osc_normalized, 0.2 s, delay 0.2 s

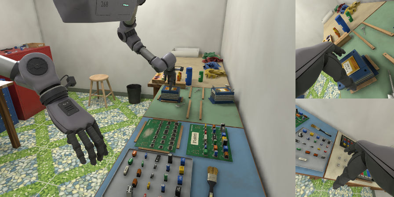R 219 -351 1000, 0 0 -100, 100 0 0, 96, tips 15 -12 123, 26 105 124, 5 106 125, -16 106 122, -40 102 103. L 100 502 874, -4 -2 -100, 24 -97 1, 96, tips 15 12 123, 26 -105 125, 5 -106 126, -16 -106 121, -40 -102 103. Base. Camera 575 -629 1316, -46 79 -40, 87 50 -2

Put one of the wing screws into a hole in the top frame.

[0.000, 0.000, 0.000, 0.000, 0.000, 0.000, -1.00, 0.000, 0.000, 0.000, 0.000, 0.000, 0.000, 0.000, 0.000, 0.000, 0.000, 0.000, 0.000, 0.000, 0.000, 0.000, 0.000, 0.003, 0.009, 0.000, 0.000, 0.000, -1.00, 0.000, 0.000, 0.000, 0.000, 0.000, 0.000, 0.000, 0.000, 0.000, 0.000, 0.000, 0.000, 0.000, 0.000, 0.000, 0.000, 0.000, 0.000]
